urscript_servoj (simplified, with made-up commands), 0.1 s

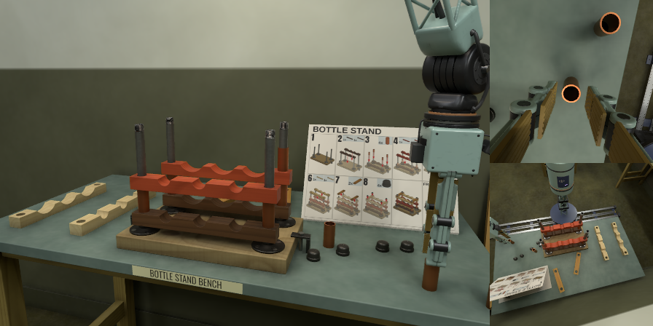R joints 44 60 87 0 33 46, 663 -606 88, 0 0 -100, -100 0 0, 43. Torso joints 238. Base. Camera -90 -447 412, 93 28 -23, 29 -96 0
servoj([0.7631, 1.0404, 1.5253, -0.0028, 0.5786, 0.8074])
rq_move(193)
set_torso([0.238])
set_base([0.000, 0.000, 0.0000])

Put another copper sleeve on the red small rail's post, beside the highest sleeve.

servoj([0.7631, 1.0638, 1.5211, -0.0030, 0.5573, 0.8078])
set_base([0.000, 0.000, -0.0001])
